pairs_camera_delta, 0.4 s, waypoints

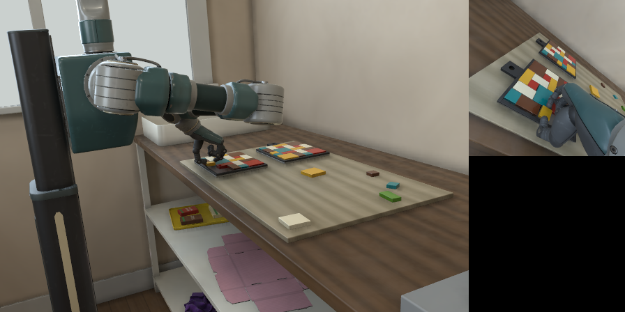R -73 26 1379, 4 95 31, 92 -16 35, 11, tips 20 29 107, 18 64 108, 7 45 63, -10 43 55, -22 42 51. Base. Camera 400, -7 -96 -25

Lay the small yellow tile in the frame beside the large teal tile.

position x=+1 y=+3 z=+2 grip=-11 thumb thumb_x=-1 thumb_y=+8 thumb_z=-3 index index_x=+1 index_y=-9 index_z=-4 middle middle_x=+0 middle_y=+0 middle_z=+0 ring ring_x=+0 ring_y=+0 ring_z=+0 little little_x=+1 little_y=+0 little_z=+0 | base forward=+0 left=+0 turn_left=+0.0
